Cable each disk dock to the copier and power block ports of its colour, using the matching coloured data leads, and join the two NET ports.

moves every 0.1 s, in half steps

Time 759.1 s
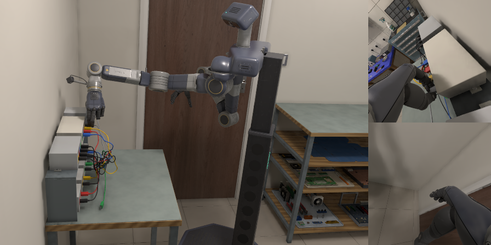C522 R507683780500600500404500529096t515488623i521606624m504606625r487607622l472604602e574686742 L410661622497600499473500596007t516464624i521440626m508443625r490458556l478458551e478623673

L500500500t500494497i501504497m498500498r500501504l501501503
L500498500t499507500i502495499m499492500r500502508l501502507
L506486502t499509501i501494499m500490501r500501505l500501505
L516470502t500510502i502495500m500491502l500501502
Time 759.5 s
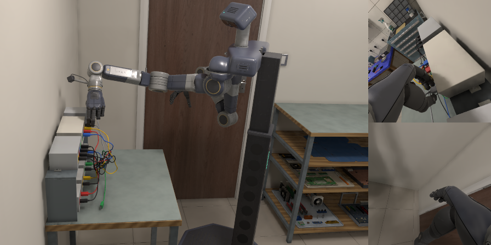C522 R506683780500600500404500529096t515488623i521606624m504606625r487607622l472604602e574686742 L410661623496600499474499597016t515468624i523436625m507437624r490459563l479460557e479624675

L541468504500504500500t500505501i501497500r500500502l500500502
L564474511500506500500t500501500i500499500m499500500e534510553
L576486513500506500500i500501500r500500502e544516559
L576494513499506497500r500500502l500500501
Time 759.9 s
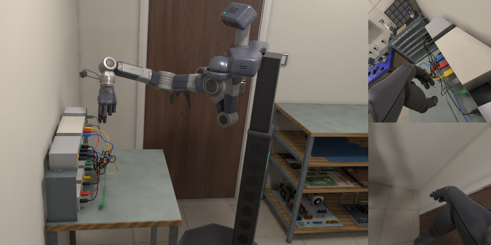C522 R507683780500600500404500529096t515488623i521606624m504606625r487607622l472604602e574687742 L425655625496600500478499598023t515472624i524434625m506434625r490459565l478460558e487625686

L562498510499506497500
L545498506501506498500
L525500503501504498500l501501501
L509500499
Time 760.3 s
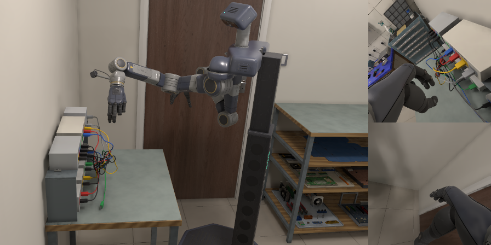C522 R507683780500600500404500529096t515488623i521606624m504606625r487607622l472604602e574686742 L433655627497600500482499598023t515472624i524435625m506434625r490459566l479461559e493629692

hold
hold
L515498493i500499500m500499500
L530498488500502500500
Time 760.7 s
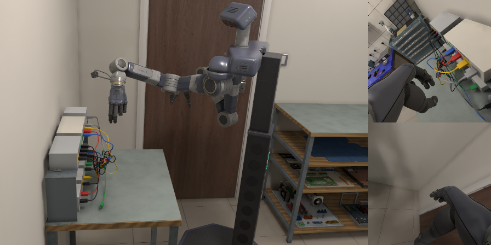C522 R506683780500600500404500529096t515488623i521606624m504606625r487607622l472604602e574686742 L434655626497600500482500598023t515472624i524434625m506434625r490459566l479461560e494630692

L545500482500514500500e524512517
L555500478499528502500e537516526
L562502470499534502500e538518525
L568506459500536500500e530516517
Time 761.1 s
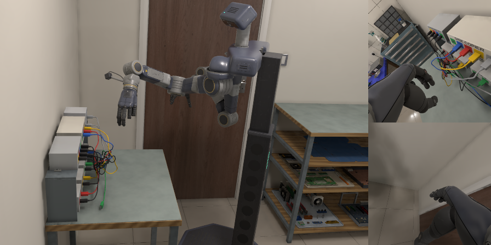C522 R507683780500600500404500529096t515488623i521606624m504606625r487607622l472604602e575686742 L447656620496600501503499600024t515472624i524434625m506433625r490459566l479461560e501633697

L566510448498538499500e520514509
L558518440498538499500
L548524434500536500500
L538528427500536500500
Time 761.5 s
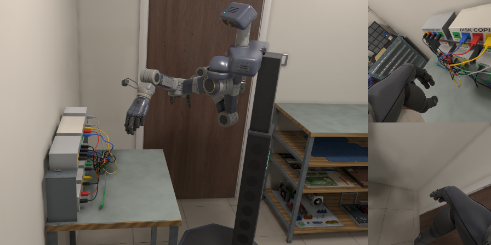C522 R507683780500600500404500529096t515488623i521606624m504606625r487607622l472604602e574686742 L457659608496600501528500596024t515472624i524434625m506433625r490459566l479461560e501635697

L528532425500538500500
L519534424500538500500
L514536422499538502500
L512536421499538502500
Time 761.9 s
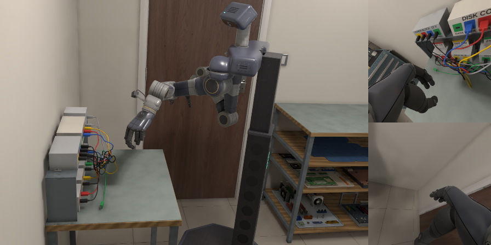C522 R506683780500600500404500529096t515488623i521606624m504606625r487607622l472604602e574686742 L462668589496600503557500582024t515472624i524434625m506433625r490459566l479461560e489636684

L511536423499538502500
L512536426500538500500
L509536424500538500500e464514391
L504540425499538502500e474512392
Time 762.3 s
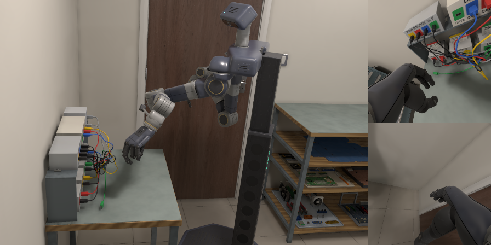C522 R506683780500600500404500529096t515488623i521606624m504606625r487607622l472604602e575686742 L464675574497600504576499565024t515472624i524434625m506433625r490459566l479461560e478640660

L496544430499538502500e486516399
L486546435499538502500e498518408
L475550442499538502500e505516417
L465552451499536502500e508512426
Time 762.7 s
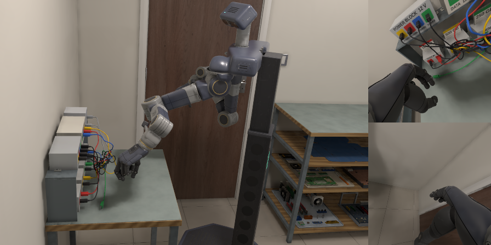C522 R506683780500600500404500529096t515488623i521606624m504606625r487607622l472604602e575686742 L459688558498600506593500536024t515472624i524434625m506433625r490459566l479461560e477643638

L454552462500536500500e511512436
L451548471500536500500e511508440
L454542479499536502500e512502445
L459534483497536501500
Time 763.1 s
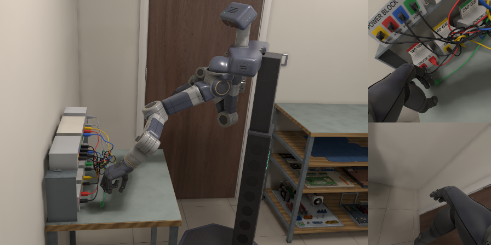C522 R506683780500600500404500529096t515488623i521606624m504606625r487607622l472604602e574686742 L449699552500600507600500509024t515472624i524434625m506433625r490459566l479461560e480645624

L468524488497524501500
L479518492499510502500
L490508498
L497500501
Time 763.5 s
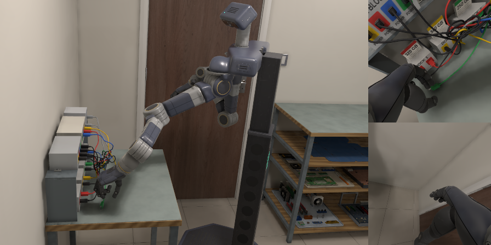C522 R506683780500600500404500529096t515488623i521606624m504606625r487607622l472604602e574686742 L445702550500600506600500500024t515472624i524434625m506433625r490459566l479461560e481645618

hold
hold
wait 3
L503496503
hold
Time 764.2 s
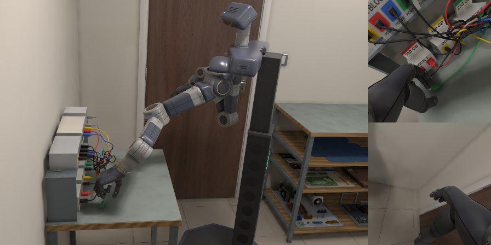C522 R506683780500600500404500529096t515488623i521606624m504606625r487607622l472604602e574686742 L445702550500600506600500501024t515472624i524434625m506433625r490459566l479461560e481645618

hold
hold
L492506499498502499500
L484516498496502499500
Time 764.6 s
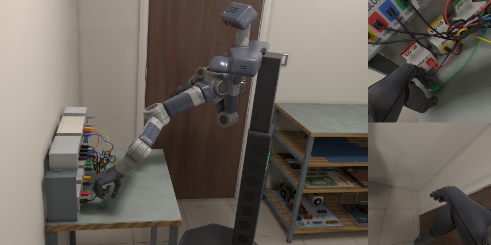C522 R506683780500600500404500529096t515488623i521606624m504606625r487607622l472604602e574686742 L443703550500600505600500500024t515472624i524434625m506433625r490459566l479461560e481645618

L482526498496500500500
L484530498496500500500
L491526501
L497518501
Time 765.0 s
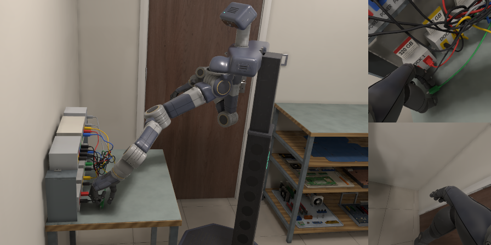C522 R506683780500600500404500529096t515488623i521606624m504606625r487607622l472604602e574686742 L440709550500600503600500500024t515472624i524434625m506433625r490459566l479461560e483647617

L506510502
L512504502
L515500501m501500500
L515498501
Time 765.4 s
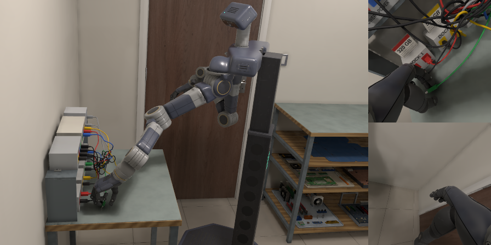C522 R506683780500600500404500529096t515488623i521606624m504606625r487607622l472604602e574686742 L441711550500600503600500500024t515472624i524434625m506433625r490459566l479461560e483648618

L513498500
L513498500
L515498501m499500500
L514498503
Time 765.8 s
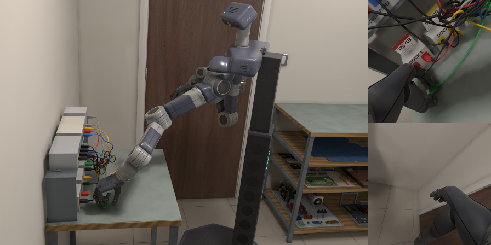C522 R506683780500600500404500529096t515488623i521606624m504606625r487607622l472604602e574686742 L444710550500600503600500500024t515472624i524434625m506433625r490459566l479461560e484649618

hold
hold
Lm500500501
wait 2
L493500502500494500500e494492504
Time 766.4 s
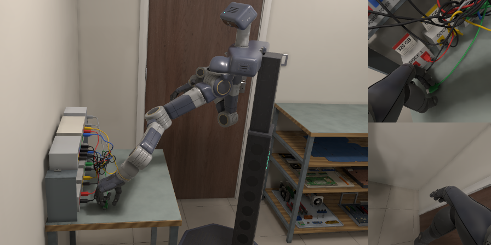C522 R506683780500600500404500529096t515488623i521606624m504606625r487607622l472604602e574686742 L445710550500600503600500500024t515472624i524434625m506434626r490459566l479461560e484649618

L484502503500490500500
L486510503500492500500
L495518502500496500500
L501514503m501500500
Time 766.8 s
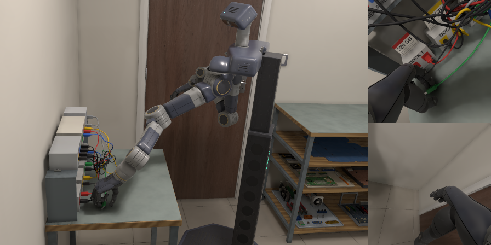C522 R506683780500600500404500529096t515488623i521606624m504606625r487607622l472604602e575686742 L441712550500600503600500505025t515472624i524433625m506432626r490459566l479461560e483649619

L506506502
Lm501501500
hold
Li499501500m500502499
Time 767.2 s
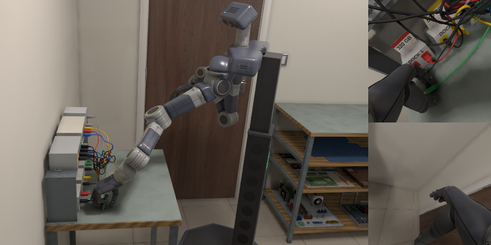C522 R506683780500600500404500529096t515488623i521606624m504606625r487607622l472604602e575686742 L442713550500600503600500506025t515472624i524433625m507432626r490459566l479461560e483649619

Lt500495500i499505500m500506499
L503500503i500505500
L504498501i500505500
Lt500495500i500505500m499504500
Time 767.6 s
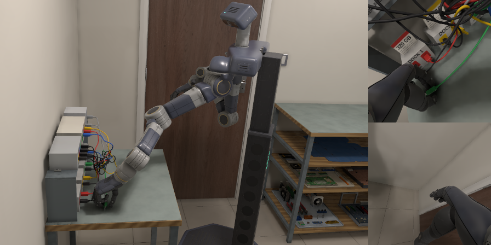C522 R506683780500600500404500529096t515488623i521606624m504606625r487607622l472604602e575686742 L442713550500600503600500506017t515470625i524437625m507437625r490459566l479461560e483649620

Lt500495500i500505500m499504501
Lt500495500i500505500m500504501
Lt500494500i500506500m500505500
Li500506500m500506500
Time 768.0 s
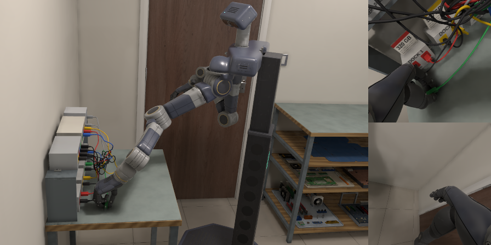C522 R506683780500600500404500529096t515488623i521606624m504606625r487607622l472604602e575686742 L442713550500600503600500506008t515465625i524442626m506442626r490459566l479461560e483649619

Lt500497499i500502499m500502499
L503498503t501492497i499503498m500503498r500500499l500499499
L507496505t501485494i498505497m500505496r500500497l500500497
L511490506499502502500t502481493i498509497m499508496l501500497
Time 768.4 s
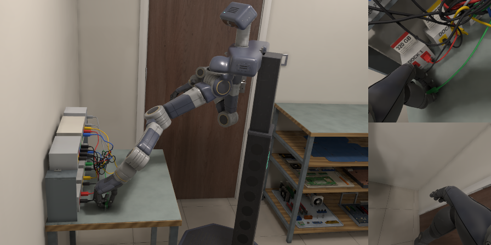C522 R506683780500600500404500529096t515488623i521606624m504606625r487607622l472604602e575686742 L442713550500600503600500505006t515464624i524443626m507443625r490459565l479461559e483649620

L514486507499514508500r500500497l501500497
L516486508500524513500i498510496r500500497l501499497
L519486511501528515500
L520488516502530518500r500500497l500500498
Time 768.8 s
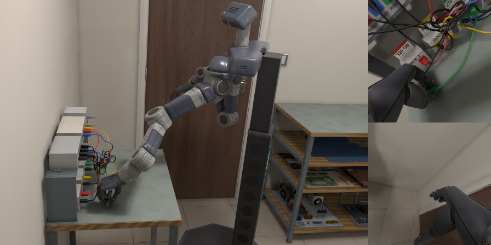C522 R506683780500600500404500529096t515488623i521606624m504606625r487607622l472604602e575686742 L445710552492600503599508490005t515463624i524444625m506443625r490460561l479460555e484650618

L520492520502530518500r500500497l500500498
L519494524503530516500
L518496526505530517500r500499497l500499498e508500477
L516498527507532515500
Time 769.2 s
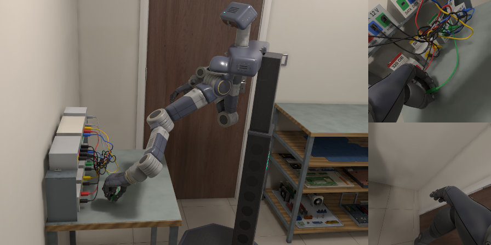C522 R506683780500600500404500529096t515488623i521606624m504606625r487607622l472604602e575686742 L448709557480598509592521468005t515463624i524444625m506443625r490460558l479460553e486651614

L516498527507530515500
L518498526507530515500
L516498525507530515500r500499499l500499499
L516500525508530514500
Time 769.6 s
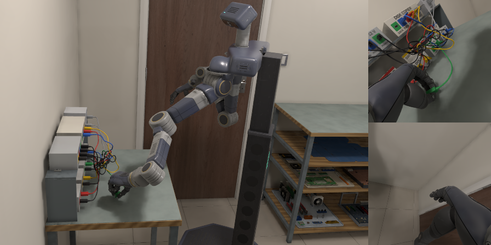C522 R506683780500600500404500529096t515488623i521606624m504606625r487607622l472604602e575686742 L451709563473595518581532451005t515463624i524444625m506443625r490459557l479459552e490652609

L516502525510530512500
L515502523510530512500r499499499
L514504520510530512500
L510504519513530511500
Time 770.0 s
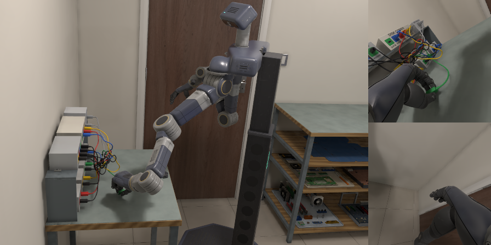C522 R506683780500600500404500529096t515488623i521606624m504606625r487607622l472604602e575686742 L454709569470589533561545435005t515463624i524444625m506443625r490458556l478458551e495652601

L510506514513528511500
L511506510511526510500
L509502510508518507500
L507500509503510503500
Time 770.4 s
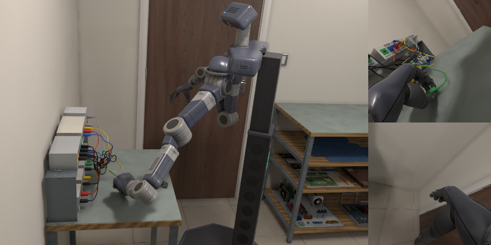C522 R506683779500600500404500529096t515488623i521606624m504606625r487607622l472604602e574686742 L455711572471584546545555429005t515463624i524444625m506443625r490457556l478458551e506649588

hold
hold
hold
hold
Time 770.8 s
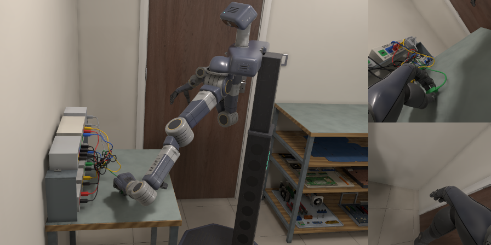C522 R506683780500600500404500529096t515488623i521606624m504606625r487607622l472604602e574686742 L456711572471584547544555429005t515463624i524444625m506443625r490457556l478458551e507649587

L503502503t502484495i498509497
L505504504t502486495i498508497m500507497
Lt501487495
Lt501488496
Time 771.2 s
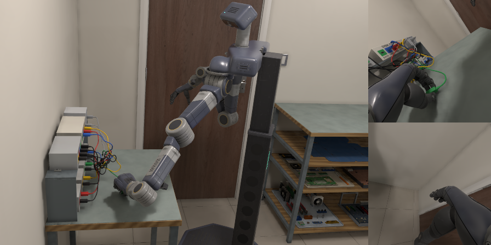C522 R506683780500600500404500529096t515488623i521606624m504606625r487607622l472604602e574686742 L456712572471584547544555429005t515463624i523443626m506443625r490457556l478458551e507649587

L501500503i499508497m500506497
Lt502489496
hold
hold
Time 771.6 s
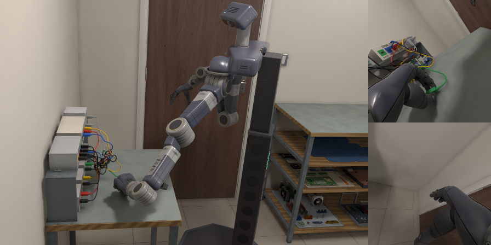C522 R506683780500600500404500529096t515488623i521606624m504606625r487607622l472604602e575686742 L456712572471584547544555429005t515463624i524443625m507443625r490457556l478458551e508649587

L504498501t501493498i499504498m499504498
L504496500t500499500i500501500m500501500
L505496498t500501500i500499500m500499500
L506494496t500503500i500498500m500497500
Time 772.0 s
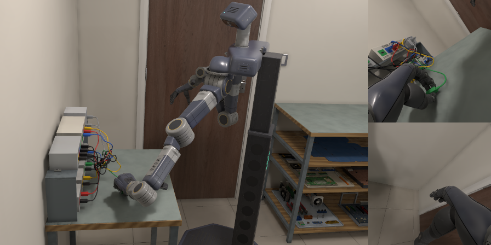C522 R506683780500600500404500529096t515488623i521606624m504606625r487607622l472604602e574686742 L456711572471584547544555429007t515464624i524442626m507442626r490457556l478458551e508649587

Lt500504500i500497500m500496500
L504496500t500506500i500493500m500494500r500501501l500501501
Lt500507500i500492500m500493500r501503503
Lt500508501m500495500r500502506l501502505
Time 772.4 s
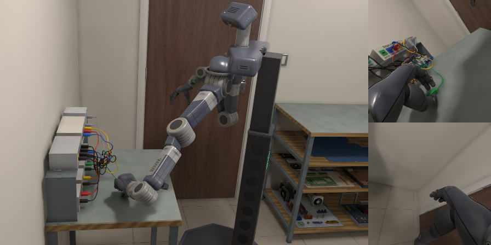C522 R506683780500600500404500529096t515488623i521606624m504606625r487607622l472604602e574686742 L456711571471584547544555429016t515468624i524437626m507437625r490458556l478459551e508649586

Lt500508501l501501504
Lt500508501r500500503
L502500501500498500500t500508501r500500502l500500502
L502502501495492496500t500508501r500500502
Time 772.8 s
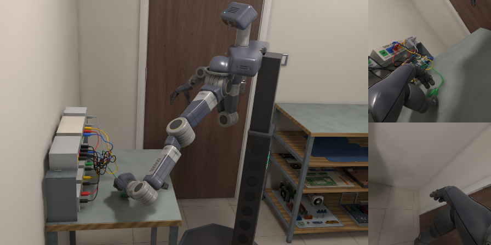C522 R506683780500600500404500529096t515488623i521606624m504606625r487607622l472604602e575686742 L456711572471584547544555429023t515471624i524433626m507433626r490460562l478460556e508649587

L503500503492486493500t500509501r500500502l500500502
L502500507490484492500r500500502
L502502505487482489500r500500502l500500502
L504502506484478486500t500508502r500500502e457512565
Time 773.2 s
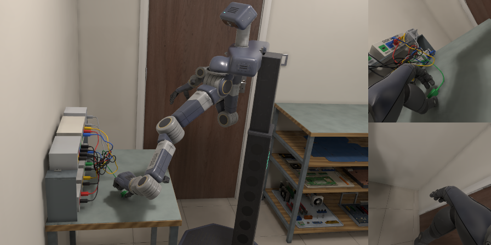C522 R506683780500600500404500529096t515488623i521606624m504606625r487607622l472604602e575686742 L456711572471588538554548431025t515473624i524433626m507433626r490460564l478460558e496653601

L504502506484474486500
L502504505485474484500t501508502l501500501
L502506505487474483500t501508501
L503506503488474481500
